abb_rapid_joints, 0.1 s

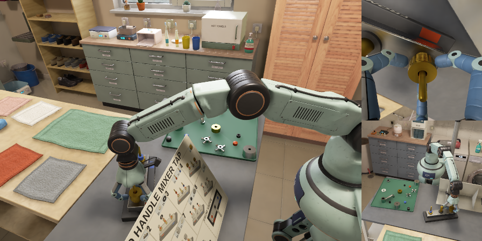R joints -24 59 51 -1 65 -82, 614 282 71, 0 2 -100, -28 96 2, 46, tips 0 -31 133, 26 16 133, -27 16 132. Torso joints 312. Base. Camera 262 685 738, 32 -75 -59, -93 -36 -5
MoveAbsJ [-24.0,59.4,50.6,-1.2,65.0,-81.7], vmax, fine, tool0;
g_MoveTo 46.3;
Set_thumb [0.0,-31.5,132.7];
Set_index [26.4,15.7,132.8];
Set_middle [-26.8,16.0,132.1];
Set_torso [311.9];
Set_base [0.0,0.0,0.0];

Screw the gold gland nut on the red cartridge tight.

MoveAbsJ [-24.1,59.5,50.3,-1.3,65.2,-110.5], vmax, fine, tool0;
g_MoveTo 46.9;
Set_thumb [0.0,-31.5,132.6];
Set_index [27.4,15.7,132.8];
Set_middle [-26.9,16.0,132.1];
